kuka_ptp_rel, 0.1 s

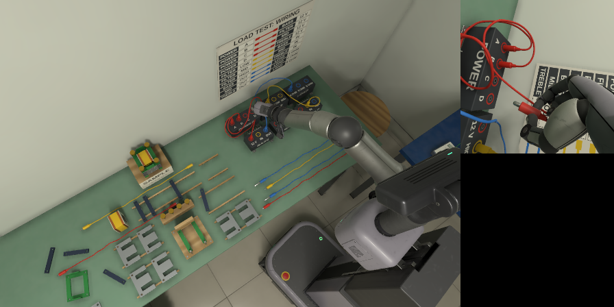R joints 127 -14 -7 91 4 19 -38, 653 -146 162, 42 -50 -75, 81 58 7, 2, tips 15 28 90, 16 46 91, 6 38 53, -9 36 47. Torso joints 796. Base. Camera 224 442 1329, 28 -28 -92, -68 -73 1

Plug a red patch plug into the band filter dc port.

PTP_REL {A1 -2.78, A2 0.51, A3 -1.74, A4 -2.63, A5 1.37, A6 1.45, A7 -3.68}
GRIP(0.0)
